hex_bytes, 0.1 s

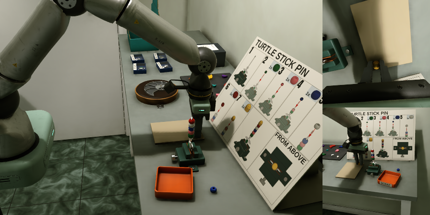R 107 534 779, 0 100 0, -1 0 100, 16. Camera 1436, 0 50 86, 100 0 0

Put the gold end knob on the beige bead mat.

7FA8018048007FB807BF4
